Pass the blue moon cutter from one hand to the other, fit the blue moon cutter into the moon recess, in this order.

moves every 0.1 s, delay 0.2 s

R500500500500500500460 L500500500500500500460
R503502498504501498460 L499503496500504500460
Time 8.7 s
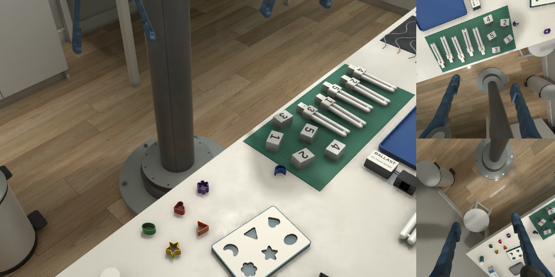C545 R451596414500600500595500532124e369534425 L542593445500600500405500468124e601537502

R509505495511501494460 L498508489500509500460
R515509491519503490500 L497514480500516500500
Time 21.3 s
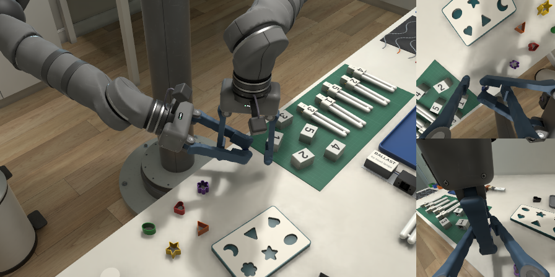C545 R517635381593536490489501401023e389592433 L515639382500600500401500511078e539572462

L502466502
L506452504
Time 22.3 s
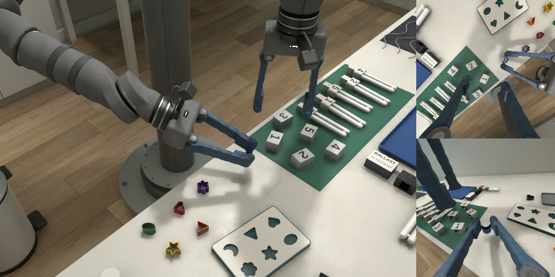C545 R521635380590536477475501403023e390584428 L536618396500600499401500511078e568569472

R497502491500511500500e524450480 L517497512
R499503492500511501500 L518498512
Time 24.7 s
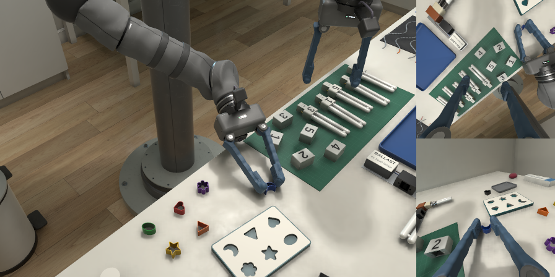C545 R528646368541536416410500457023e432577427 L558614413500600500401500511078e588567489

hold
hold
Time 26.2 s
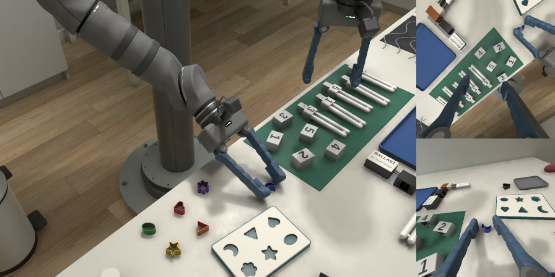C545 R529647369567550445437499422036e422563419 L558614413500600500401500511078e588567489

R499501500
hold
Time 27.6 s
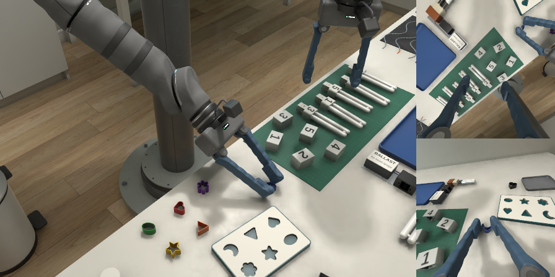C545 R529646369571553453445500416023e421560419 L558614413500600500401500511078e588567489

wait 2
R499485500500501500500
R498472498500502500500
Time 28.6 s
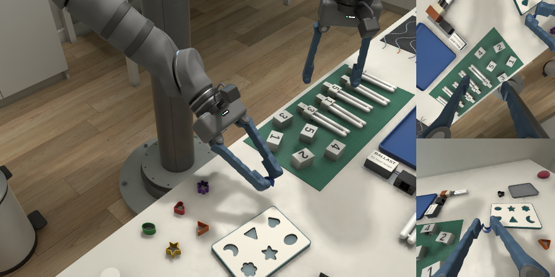C545 R526636362563553443432500426023e422550417 L558614413500600500401500511078e588567489

R483500474500522501500e513509503
R483500474500522500500e517507504
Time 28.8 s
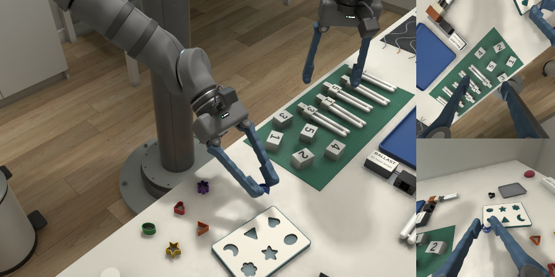C545 R523636358554553435423500436023e423551418 L558614413500600500401500511078e588567489

R483500475500522500500
R483500475500522500500
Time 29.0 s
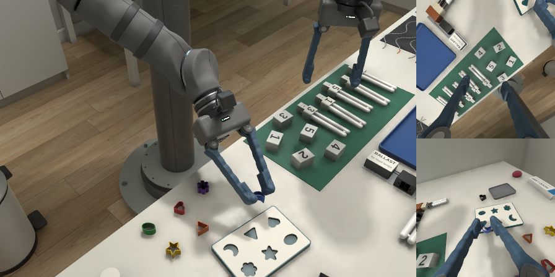C545 R520636353545553429416500446023e424553418 L558614413500600500401500511078e588567489

R483500475499522501500
R483500475499522501500
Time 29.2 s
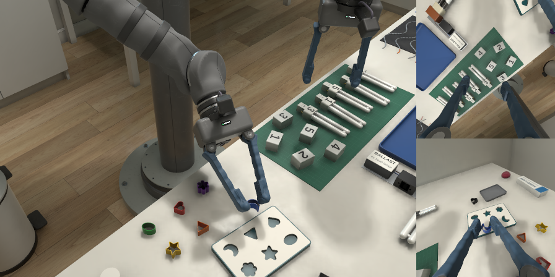C545 R517636349536553423409501458023e427554419 L558614413500600500401500511078e588567489

R483500476500522500500
R484500477500521500500
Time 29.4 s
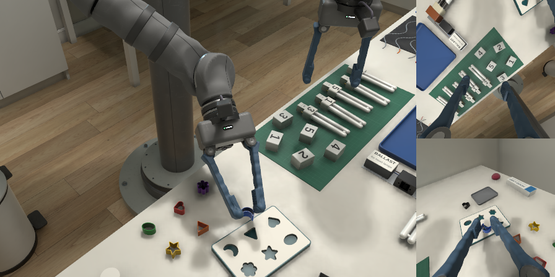C545 R515636344525553419405500470023e431556420 L558614413500600500401500511078e588567489

R485500479500519500500
R487501482499516500500
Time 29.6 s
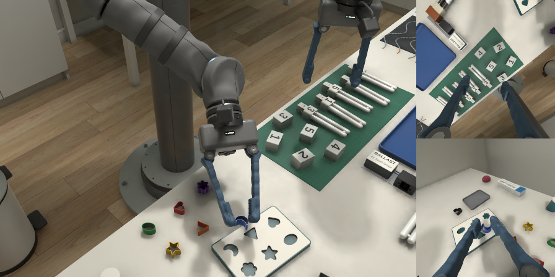C545 R512636340515553417401500483023e435558422 L558614413500600500401500511078e588567489

R491504488500512500500
R494508493500507500500
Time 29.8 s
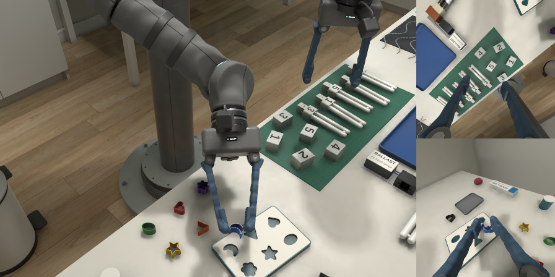C545 R509636336505553416400500494023e440561424 L558614413500600500401500511078e588567489

R497508497500504500500
R499505498
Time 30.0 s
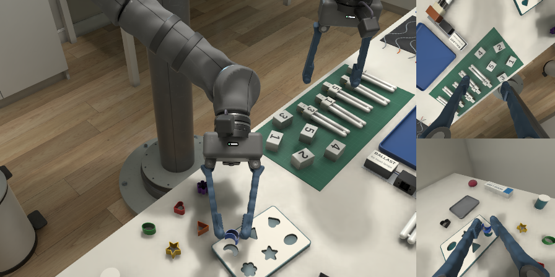C545 R508637334499554416400500501023e443563426 L558614413500600500401500511078e588567489

hold
hold
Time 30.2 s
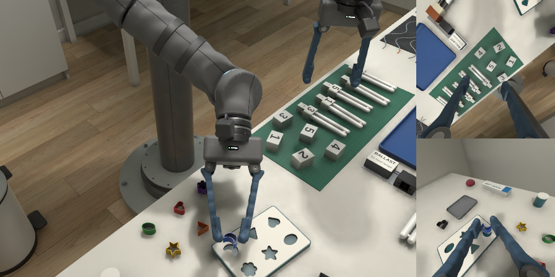C545 R507639333498553416400500503023e445565427 L558614413500600500401500511078e588567489

hold
hold
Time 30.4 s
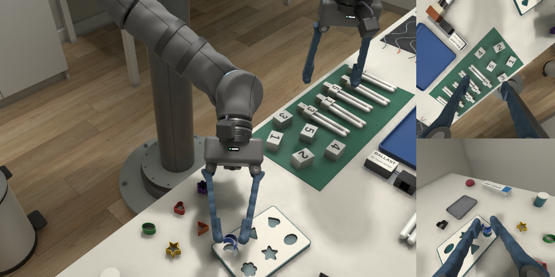C545 R507639333497553415400500503023e446566428 L558614413500600500401500511078e588567489

hold
R500501500
R500503500
R501505501499500500500
R501507501
R501507501
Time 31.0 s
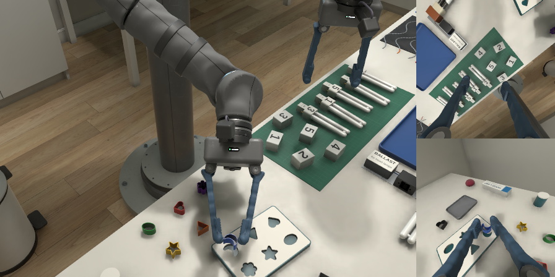C545 R507639333497553415400500503023e446566428 L558614413500600500401500511078e588567489

R501507500
R501506500
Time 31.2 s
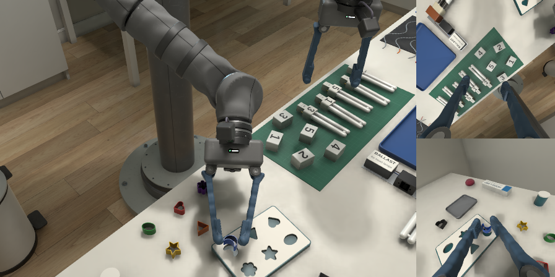C545 R507640333497553415400500503023e447567429 L558614413500600500401500511078e588567489

R501506500
R500506500
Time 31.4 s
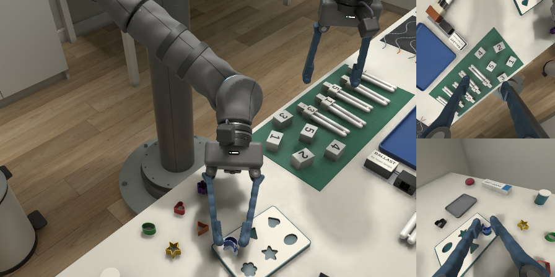C545 R507641333497553415400500503023e447568429 L558614413500600500401500511078e588567489

R500506500
R500506500499500500500
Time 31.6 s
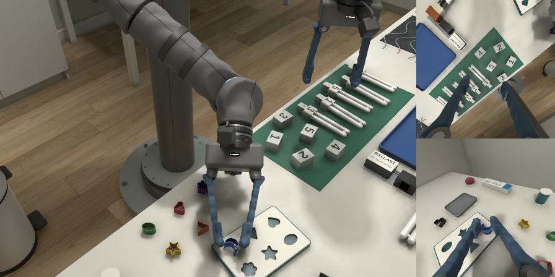C545 R508643334497553415400500503023e448569430 L558614413500600500401500511078e588567489

R500505500
R500504500
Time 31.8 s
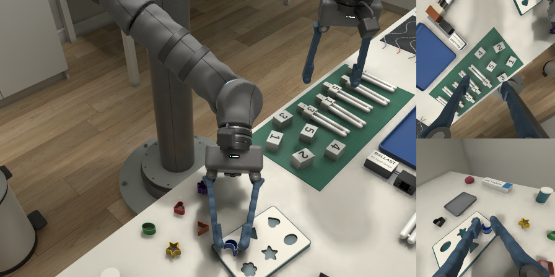C545 R508644334497553415400500503023e449570431 L558614413500600500401500511078e588567489

hold
hold
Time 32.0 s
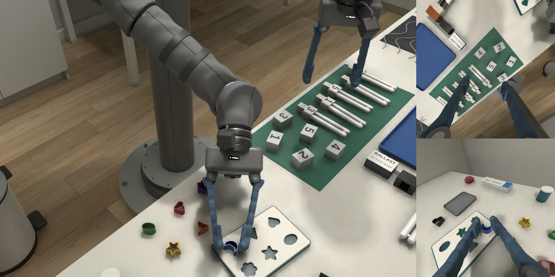C545 R508645333497552415400500503023e449571431 L558614413500600500401500511078e588567489

hold
R500500500500500500515
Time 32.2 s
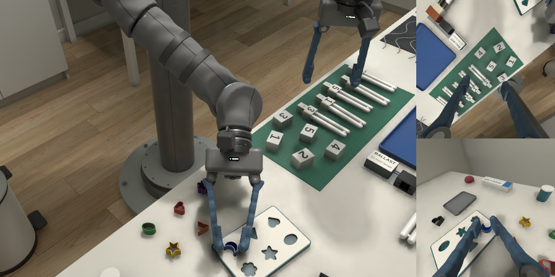C545 R508645333497552415400500503023e449572432 L558614413500600500401500511078e588567489

hold
hold
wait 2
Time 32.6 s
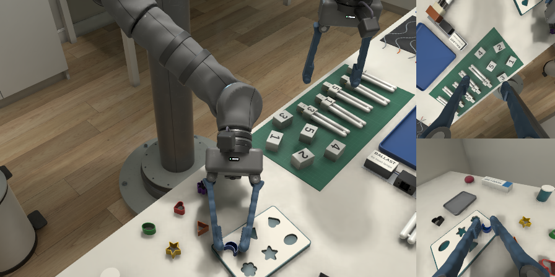C545 R508645333497552415400500503023e450572432 L558614413500600500401500511078e588567489

hold
R500499501
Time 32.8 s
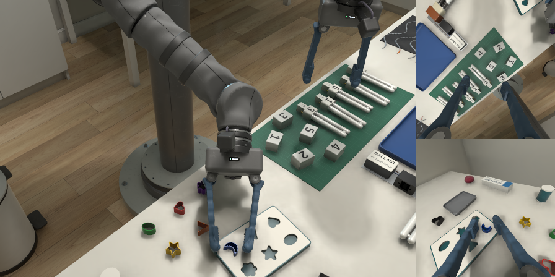C545 R508645333497552415400500503038e450572432 L558614413500600500401500511078e588567489

R500491503
R500481506
R500468511e482468482
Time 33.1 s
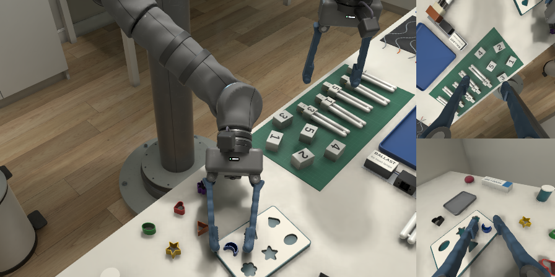C545 R508645334497552415400500503038e449572432 L558614413500600500401500511078e588567489

R500459516
R501454521
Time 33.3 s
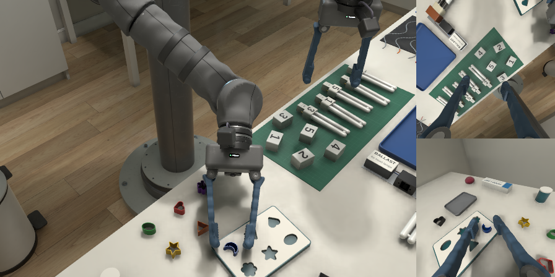C545 R508643335497552414400500503038e447569430 L558614413500600500401500511078e588567489

R501454523
R501456522
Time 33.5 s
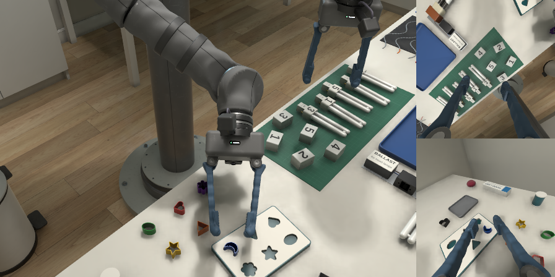C545 R508634338498552414400501503038e442559424 L558614413500600500401500511078e588567489

R501461520
R501467517e492475495
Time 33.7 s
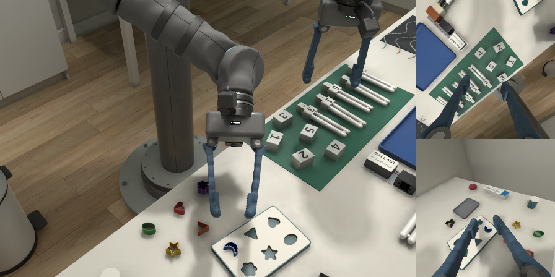C545 R508628341498552414400501503038e440556423 L558614413500600500401500511078e588567489

R501474514
R500483509
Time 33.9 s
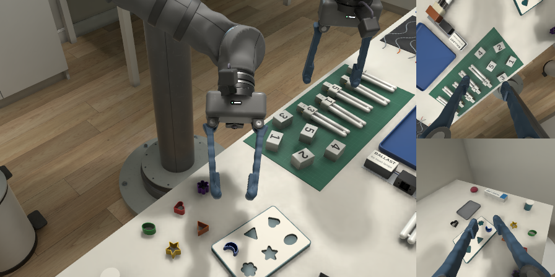C545 R508621345498552414400501503038e437551421 L558614413500600500401500511078e588567489

R500492504
hold
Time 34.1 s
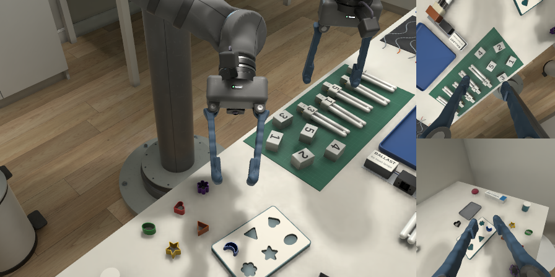C545 R508616347498552414400501503038e436547421 L558614413500600500401500511078e588567489

hold
hold
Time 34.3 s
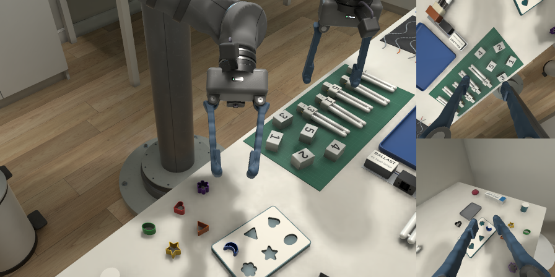C545 R508614348498552415400501503038e435546420 L558614413500600500401500511078e588567489

hold
hold
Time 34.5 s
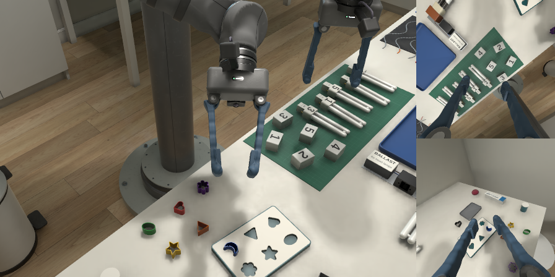C545 R508614348497552415400500503038e435546420 L558614413500600500401500511078e588567489

hold
hold
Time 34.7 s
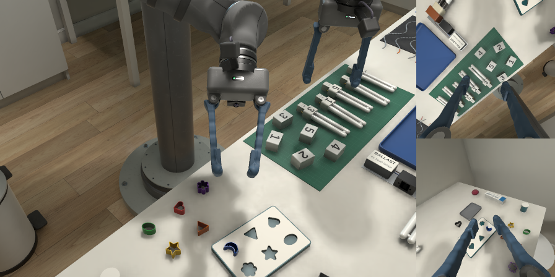C545 R508614348497552415400500503038e435546421 L558614413500600500401500511078e588567489

hold
hold
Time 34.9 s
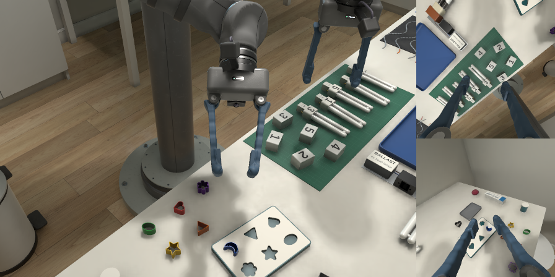C545 R508614348497552415400500503038e435546421 L558614413500600500401500511078e588567489

hold
hold
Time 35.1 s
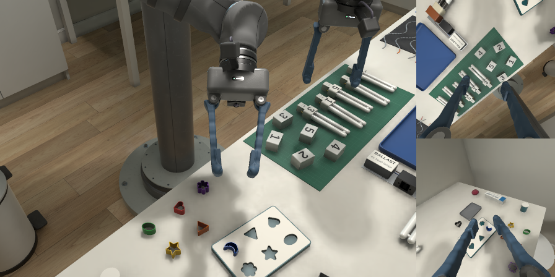C545 R508614348497552415400500503038e435546421 L558614413500600500401500511078e588567489

done
